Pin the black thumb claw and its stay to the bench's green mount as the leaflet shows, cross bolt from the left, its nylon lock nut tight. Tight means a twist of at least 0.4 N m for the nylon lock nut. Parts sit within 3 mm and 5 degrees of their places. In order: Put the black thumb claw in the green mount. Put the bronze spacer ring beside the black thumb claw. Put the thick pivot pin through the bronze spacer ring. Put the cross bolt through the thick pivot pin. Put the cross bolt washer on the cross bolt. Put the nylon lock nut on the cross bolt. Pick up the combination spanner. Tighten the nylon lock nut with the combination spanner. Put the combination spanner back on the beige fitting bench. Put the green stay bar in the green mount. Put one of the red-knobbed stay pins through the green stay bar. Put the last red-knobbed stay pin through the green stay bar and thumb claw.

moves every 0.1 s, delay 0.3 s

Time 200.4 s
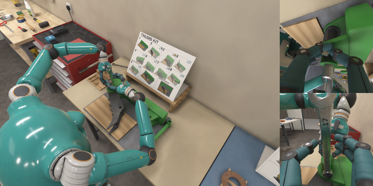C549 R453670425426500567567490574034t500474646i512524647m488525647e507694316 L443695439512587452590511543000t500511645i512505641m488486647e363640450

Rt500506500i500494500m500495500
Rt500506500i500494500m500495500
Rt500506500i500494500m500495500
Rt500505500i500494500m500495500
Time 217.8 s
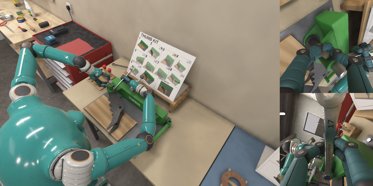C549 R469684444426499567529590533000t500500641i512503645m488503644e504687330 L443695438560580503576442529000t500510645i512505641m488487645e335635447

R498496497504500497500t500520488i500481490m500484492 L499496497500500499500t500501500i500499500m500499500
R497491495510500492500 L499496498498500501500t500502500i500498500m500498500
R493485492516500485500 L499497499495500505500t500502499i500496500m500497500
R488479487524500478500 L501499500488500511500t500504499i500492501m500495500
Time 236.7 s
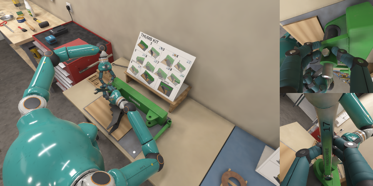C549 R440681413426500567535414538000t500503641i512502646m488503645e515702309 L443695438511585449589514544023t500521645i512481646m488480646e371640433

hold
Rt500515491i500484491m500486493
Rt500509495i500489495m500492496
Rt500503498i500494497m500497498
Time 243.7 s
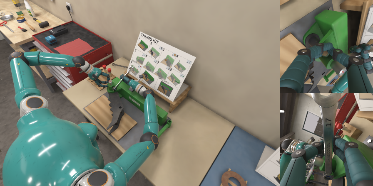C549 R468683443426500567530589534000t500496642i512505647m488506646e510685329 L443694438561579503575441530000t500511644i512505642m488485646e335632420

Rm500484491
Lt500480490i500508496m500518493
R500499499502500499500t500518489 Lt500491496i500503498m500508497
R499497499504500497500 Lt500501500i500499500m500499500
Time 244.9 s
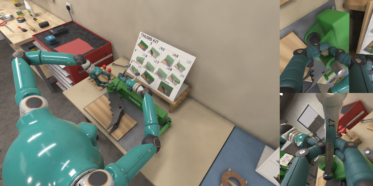C549 R463674437426500568557555562000t500502642i512503646m488503645e514687324 L443694438554584496579450535016t500518645i512491644m488478646e339633422

R473500471536499467500 L502500501480501519500m500503500
R474507472536499467500t500519488i500481490 L502500501480501519500
R475514474536499467500e499516483 L502501501482500517500i500499500
R477520475535499468500e497518483 L502502501486500514500
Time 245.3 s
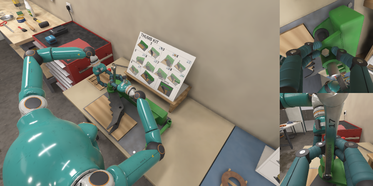C549 R451670425426500567566483573000t500502642i512503646m488503645e517692317 L443694438532590471588483544023t500521646i512482647m488480647e355636429

R481523480532500471500t500519487e494520484 L501501501490500509500
R486523485527500475500 L500501500494500506500
R492514492518499484500
R497505497507499494500 L500501500499500501500
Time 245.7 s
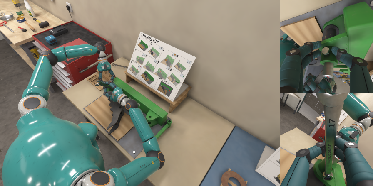C549 R442679414426500568543423547000t500502642i512503646m488503645e516700310 L443695438513586450589512544023t500521646i512481647m488481646e370639432

hold
hold
L500500500
Ri500482491
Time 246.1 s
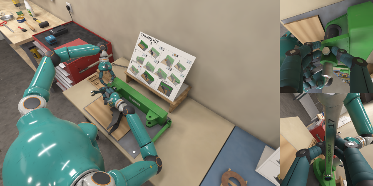C549 R440682412426500567531411533000t500502642i512503646m488503645e514703308 L443694438511585448589515544023t500521646i512481647m488481646e371640433

hold
hold
hold
hold
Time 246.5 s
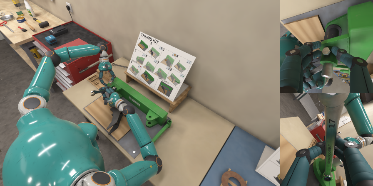C549 R440682412426500567531411534000t500502642i512503646m488503645e515703308 L443695438511585448589515544023t500521646i512481647m488481646e371640433

L500500501499500502500t500494500i500505500m500504501
L500501501497500503500
L501501501497501503500t500494500i500505500m500505500
L500501501497501503500t500494500i500506500m500506500
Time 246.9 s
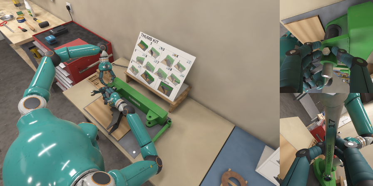C549 R440682412426500567531411534000t500502642i512503646m488503645e514703308 L443694438510585448588517544021t500519646i512482647m488481647e372640433

Lt500499500i500505500m500502500
Rt500520486 Li500506500m500501499
Lt500500499i500506500
Li500506500
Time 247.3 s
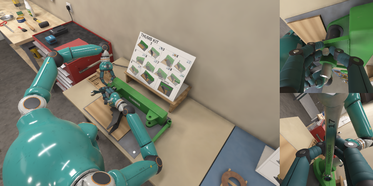C549 R440682412426500567531411534000t500502642i512503646m488503645e514703308 L443695439507583444588522542011t500514646i512488647m488484648e375641433

Lt500493497i500503498m500506498
Lt500483493i500509495m500514495
Ri500483491 Lt500475487i500515491m500521491
Lt500474486i500515492m500524490
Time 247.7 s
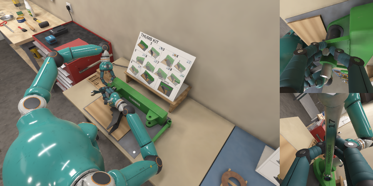C549 R440682412426500567531411534000t500502642i512503646m488503645e514703308 L443695439506583444588522542008t500514645i512495647m488484647e375641433

R500499500499500500500 Lm500524489
R501495502495500504500 L499500499501500499500m500525489
R504490504491500508500 L499499499503500498500t500477487i500507496
R508485508485500514500 L499499499505500496500
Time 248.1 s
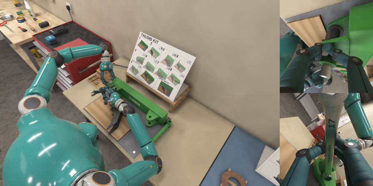C549 R440682412426500567531411534000t500502642i512503646m488503645e515703308 L443695439507583444588522542000t500510645i512504641m488484647e376641433

R511482512478500520500 L498499499508500493500
R515481517473501524500 L498499499510500490500
R520481521470501528500 L498500499512499489500
R524486525467500531500e503482515 L498500499514499487500
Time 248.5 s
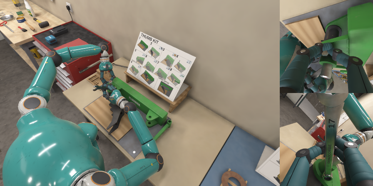C549 R443676415426500567548430553000t500502642i512503646m488503645e516699312 L443695439512586450589513544000t500510645i512504641m488484647e371639433

R526491528465500532500e501482516 L497499499516500485500
R527498529464501532500e497485516 L497499499516500485500
R527505529464501533500e494488516 L497500499516500485500
R526512527465500532500 L498501499516500484500
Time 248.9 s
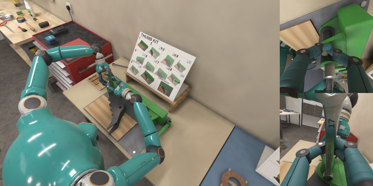C549 R452670426426500567567489574000t500502642i512503646m488503645e517691318 L443694438529590468589487544000t500510645i512504641m488484647e357636430

R523518524466500531500i500483492 L497501499516500485500
R519521520469501528500 L497500500515499486500
R515522516472501525500 L498501500513499487500
R510519511479501519500i500483491 L498501500510500490500
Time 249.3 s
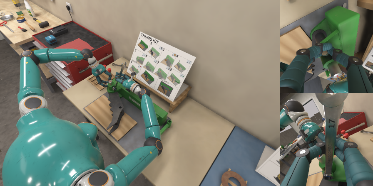C549 R463674438425500567554558561000t500503642i512503646m488503645e513687325 L443694438548587490583458537000t500510645i512504641m488484647e343634424

R506514507485501513500 L498501500507500494500
R503507503493500506500 L499501501504500497500
R501502501498500502500
Rt500520485
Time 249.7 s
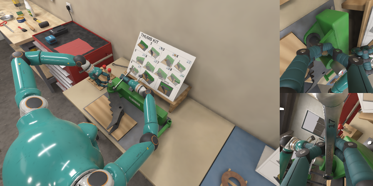C549 R468683443426500567532588535000t500503642i512503646m488503645e509686329 L443694438560580502576442530000t500510645i512504641m488484647e336632420

hold
Lt500482491i500505497m500520492
R500499500502500498500 Lt500494498i500502499m500507498
R499496499504500496500 Lt500501500i500499500m500499500
R497493497507500493500 Lt500502500i500498500m500498500
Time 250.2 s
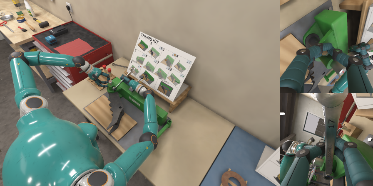C549 R468683443426500567530589533000t500503641i512503646m488503645e509686329 L443694438561579503575441529000t500510645i512504641m488484647e336632420

R495490496511500490500t500519486e507498495 Lt500502499i500496500m500497500
R492484492518500484500 L500500501497500503500t500503499i500495500m500496500
R487479486525500477500 L501499501493500507500t500508500i500484504m500494500
R482479480531500472500 L502499501488500511500t500506501i500483505m500497500
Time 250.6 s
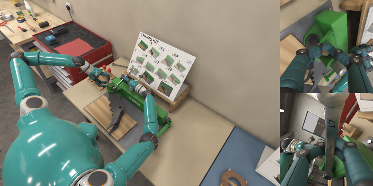C549 R468681442426500567537584540000t500503641i512503646m488503645e511686328 L443694438561579503575441529004t500513645i512503641m488482647e336632420

R478482476534500469500 L502500501485500514500i500485504m500501500e527503514
R475488473535499467500 L502500501482500516500i500491502
R473494472536499467500i500484492 L502500502480500518500
R473501472536499467500e504511484 L503500502480500519500
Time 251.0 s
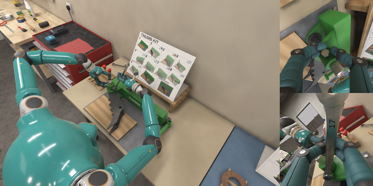C549 R461672435426500568561543567000t500503641i512503646m488503645e515688322 L443694438551586492582455536020t500520645i512488645m488478647e343633424

R473509472536499467500e503513483 L503501501480500519500
R476516474535500467500 L502501501483500516500
R478522476535500468500 L501502501487501513500
R483522481531499471500 L500500501492501509500
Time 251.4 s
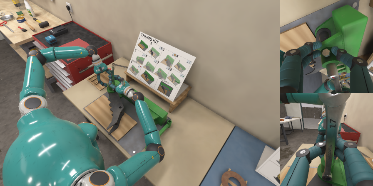C549 R449671423426500567564470571000t500503641i512503646m488503645e518693315 L443694439527590466589490545022t500520646i512482646m488480647e361637431

R487522486526499476500t500517489i500481489 L500501500495500506500
R493513493515499486500
R497504498i500481489
hold
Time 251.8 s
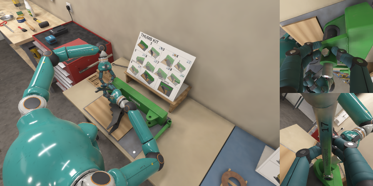C549 R441680413426500568537417541000t500503641i512502646m488503645e515702309 L443695439511586450589514544022t500520646i512482646m488480647e371640433

hold
hold
hold
Rt500513491i500486492m500488494
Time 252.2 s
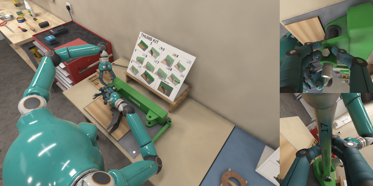C549 R439682412426500567531411534000t500503641i512502646m488503645e514703308 L443695439510585449589515544022t500520646i512482646m488480647e372640433

Rt500507495i500491495m500493497
Rt500501499i500496498m500498499
Rt500495501i500501500m500503501
Rt500496501i500501500
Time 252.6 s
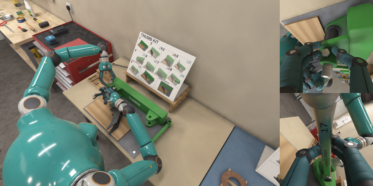C549 R439682412426500567531411534000t500502642i512502646m488504645e514703308 L443695439510585449589515544022t500520646i512482646m488480647e372640433

Rm500502501
Rt500497501 Lt500497500i500502501m500504500
Ri500501500 L500500500498500501500t500495500i500504501m500506500
L501500499496500503500t500495500i500505500m500506500
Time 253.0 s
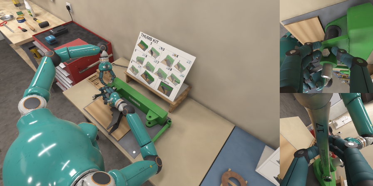C549 R440682412426500567531411534000t500499642i512503646m488506646e514703308 L443695439510585449589515544022t500520646i512482646m488480647e372640433

L501501499496500503500t500495500i500506500m500503500
L501500499497500503500t500495500i500506499m500501499
Rt500497501 L500500499498500502500t500499500i500506500
L500500499i500506500
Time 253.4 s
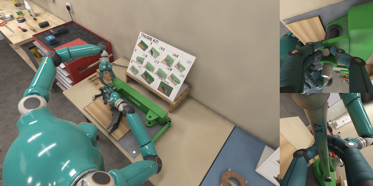C549 R439682412426500567531411534000t500498642i512503646m488506646e514703308 L443695438508584446588519543014t500516646i512485647m488484648e374640433

Ri500502501 Li500505500
Lt500495498i500502499m500503499
Rm500499500 Lt500485493i500508495m500511496
Lt500476488i500515492m500518493
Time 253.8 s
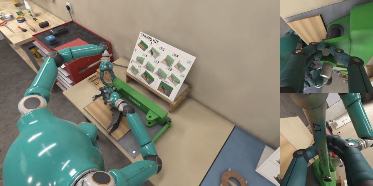C549 R439682412426500567531411534000t500497642i512503646m488506646e514703308 L443695438507582444588522543010t500515646i512492647m488484647e375641433

Lt500475487i500515492m500521491
Lt500477488
Rt500507497i500494497m500494497 Lt500477487m500522490
R502496501497500503500t500517491i500487493m500487493 L499499499501500499500
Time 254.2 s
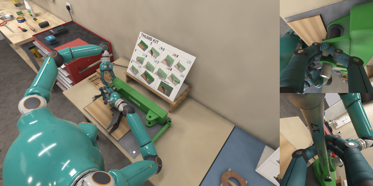C549 R440682412426500567531411534000t500495643i512505647m488506646e514703308 L443695438507582444588522543000t500511644i512502642m488485646e375641433

R504492503492500508500t500521487i500483490m500483491 L499499499502500498500
R507486507485500513500t500514492i500489494m500489495 L499499499504500496500
R510482511479500519500t500506497i500494498m500495498e508483510 L498498499507500493500
R515480515474501524500t500499500i500500501m500501500 L498498498510500491500
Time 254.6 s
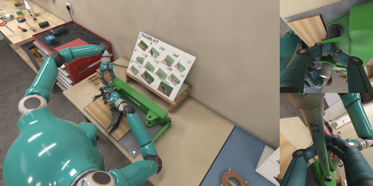C549 R440681413426500567534414537000t500499641i512502645m488503645e515702309 L443695438507583445588521543000t500511644i512504641m488485646e375641433

R519481519471501527500t500496502i500503502m500503501 L498499498512500489500
R524485524468500530500t500497501i500502501 L498498498514500487500
R526490527465500532500 L497498498515500486500
R527496528464500533500 L497499498516500485500
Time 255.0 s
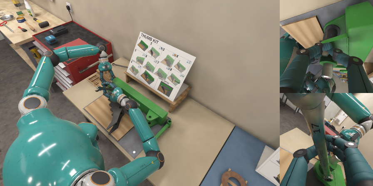C549 R445674418426500567556445562000t500497642i512503646m488504645e517695314 L443695438516588454589507544000t500511644i512504641m488485646e365638432

R527503529464500533500t500502499i500499499m500499499e496485516 L497499498516499484500
R525511527465500532500t500512494i500491495m500491496 L497500499516499484500
R524516524466501531500t500521487i500483490m500484491 L497500499517500485500
R520521520468501529500t500518489i500486492m500486493 L497500499516500486500
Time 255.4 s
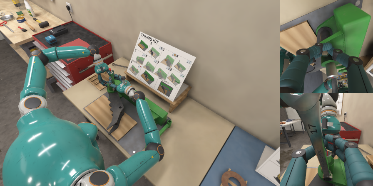C549 R456670430426500567566515573000t500494643i512505647m488506646e515689322 L443694438535590475588478543000t500511644i512504641m488485646e350635428

R516522517471500526500t500509494i500492496m500492496 L498500499514500487500
R511519512478500520500t500502499i500498500m500498500 L498500499510500490500
R507514507484501514500t500496502i500503502m500503502 L498500500507500493500
R503508503491501508500t500496502i500503502 L499500500504500496500
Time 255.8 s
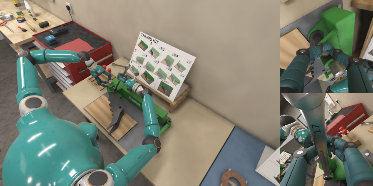C549 R466678440426500567545574550000t500500640i512502645m488503644e511686328 L443694438554584496580451535000t500511644i512504641m488485646e339633422

Ri500502501 L499500500502500498500
Rt500497500 Lt500479488
R500500500t500498500m500501500 Lt500484492i500501499m500517493
Lt500490496i500498501m500512496
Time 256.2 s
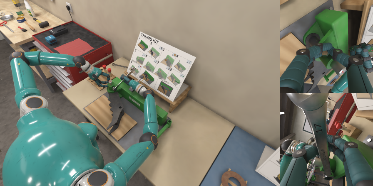C549 R468683443426500567530589533000t500496642i512504647m488505646e509686329 L443694438561579503575441530000t500511644i512504641m488485646e336632420

R500499500501500498500t500507497i500494497m500495497 Lt500496498i500499500m500505498
R499497499503500497500t500517492i500486493m500487494 Lt500500499i500501500m500499500
R497493498507500494500t500521488i500482490m500483491 Lt500501499i500500499m500498500
R496491496510500491500t500514493i500488494m500489495e506498496 Lt500501499i500498500m500497500
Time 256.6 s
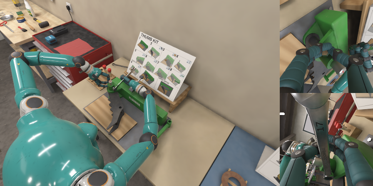C549 R469683443426500567530589533000t500495642i512505647m488506646e509686329 L443694438561579503575441530001t500512645i512503642m488484646e336632420

R492485492516500485500t500505498i500494497m500495498 L500499500497500502500t500502499i500496500m500497500
R488480487523499478500t500499501i500499500m500501500 L501499500494500506500t500506500i500484503m500494500
R482479481529499473500t500495502i500502501m500503501 L502500501490500510500t500507500i500483504m500497500
R479481476534500469500 L502500501486500513500t500505501i500485504m500501500e525502513
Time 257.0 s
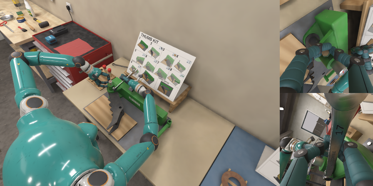C549 R467680442426500568540580544000t500501640i512502645m488503645e512686327 L443694438561579503575441530006t500514645i512502641m488482646e336632420

R475486473536500467500 L502500501482500516500t500501501i500491503
R473492472536499467500e508510484 L502499502480500518500i500495502
R473500472536499467500e505511484 L502500502480501519500
R473507472536499467500 L502501502480501519500i500498500
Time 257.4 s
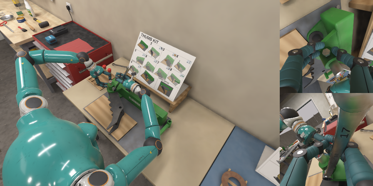C549 R459671433426500568565529570000t500498642i512504647m488506646e516689321 L443694438547587488583461539022t500521645i512485645m488479646e346634426

R475514473535499468500t500497501 L502501501482500517500
R477520475535499468500 L502501501486500514500
R481523480532499470500e494520485 L501501501491500510500
R486521486527500475500t500499501e494517488 L500501500495500506500
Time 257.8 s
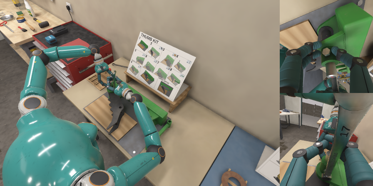C549 R447672420426500567561456566000t500498642i512504647m488506646e517695314 L443694438522589460589498545022t500520646i512481647m488481646e364638432

R492515491517500484500e495511492 L500500500497500503500
R497506497507499494500t500500501e498505497
R500500500m500499500
hold
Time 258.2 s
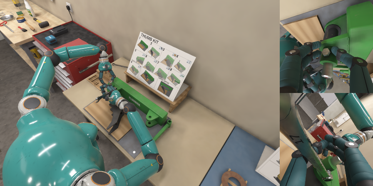C549 R440682412426500568533413536000t500496642i512504647m488506646e515703308 L443695438511585448588515544022t500520646i512481646m488481646e372640433

Ri500499500
L500500500t500495500i500505500m500504500
Rt500501501 L500501500498501502500
Rt500501500 L500501500497501504500t500495500m500504500
Rt500501500 L501501500497501504500t500495500i500505500m500504500
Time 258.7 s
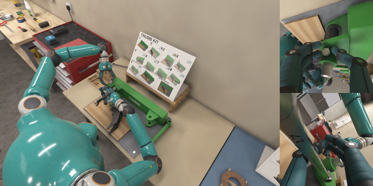C549 R440682412426500567531411533000t500496643i512504647m488506646e514703308 L443694438511585448588516544022t500520646i512481646m488481646e372640433

Lt500494500i500505500m500504500
L500501499499500501500i500505500m500499500
Lt500498499i500505500
Li500505500
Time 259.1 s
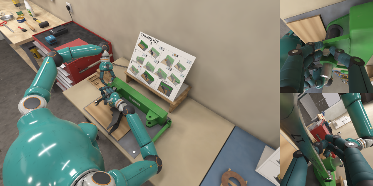C549 R440682412426500567531411534000t500496643i512504647m488506646e514703308 L443695438506583445588521542012t500515646i512487647m488484647e375641433

Ri500498499 Li500505500
Rt500501500 Lt500490496i500505498m500506498
Lt500480491i500511494m500514495
Lt500472484i500516490m500521491
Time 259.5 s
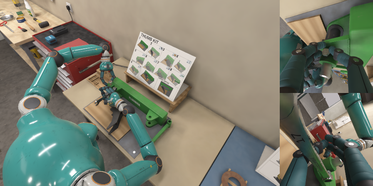C549 R440682412426500567531411534000t500496643i512504647m488506646e514703308 L443695438506583444588522542009t500514646i512493647m488483647e376641433

Lt500474485m500521491
R500498500498500501500 Lt500476486i500509495m500522491
R502494502494500505500 L499499498501500499500
R505488505489500511500 L499499498503500497500
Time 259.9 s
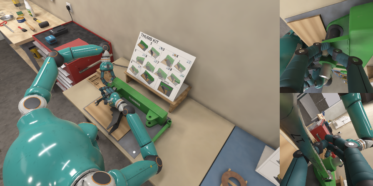C549 R440682412426500567531411534000t500496643i512504647m488506646e514703308 L444695438506583444588522542000t500510644i512503641m488484646e376641433

R508484509483500516500 L498499498506501494500
R512481513477500521500 L498498498509501492500m500522490
R517480518472500525500 L498499497511500490500
R521482522468500529500 L498499497512500488500
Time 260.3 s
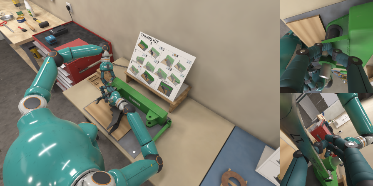C549 R441679414426499567541420544000t500496643i512504647m488506646e516700310 L444695438508584447588518543000t500510644i512504641m488484646e373640433

R524487526466500531500e502480516 L497499497514500486500
R526493528464500533500 L497500497516500485500
R527500529464500533500 L497500497516500484500
R527508528464500533500 L497500498516500484500
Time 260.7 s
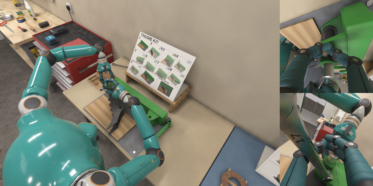C549 R449671422426500567564468570000t500496643i512504647m488506646e517693317 L444695438522590462590497544000t500510644i512504641m488484646e360637431

R525514526465501532500t500502500 L497500498516500484500
R522518523466501530500 L497501498516500485500
R518521519469500527500i500497499 L497501498515500486500
R514521514475500523500t500501500e493494511 L497501498512500488500
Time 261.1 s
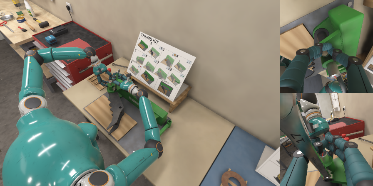C549 R461672435426499567561540568000t500497643i512504647m488506646e514688324 L443694438542589484585467540000t500510644i512504641m488484645e346634426

R509517509481501517500i500497499 L498501499508501492500
R505512505487501511500 L498501499506501495500
R502505502494500505500 L499501499503500497500
R501501500499500501500
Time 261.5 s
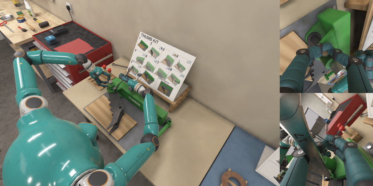C549 R468681442426500567536584541000t500497644i512504647m488506646e510685329 L443694438558581501577444531000t500510644i512504641m488484645e337632421

R500500500i500498499
hold
hold
R499498499502500498500 L499500500t500479489i500506497m500519493
